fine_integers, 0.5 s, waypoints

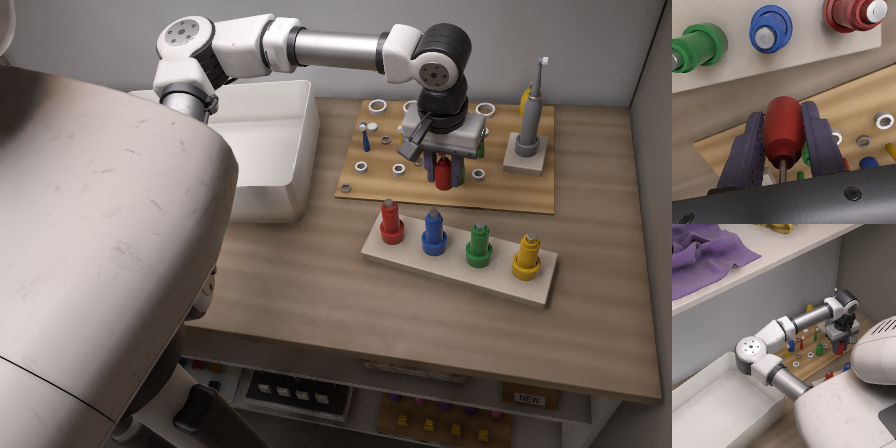R 621 -213 141, 1 -1 -100, 0 100 -1, 28. Base. Camera 52 -391 800, 51 36 -78, 40 -90 -16
62093,-21339,14117,14,31327,-229,2814,0,0,0

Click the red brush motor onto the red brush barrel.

56515,-14062,15094,23,31359,-53,0,-27,15,-1
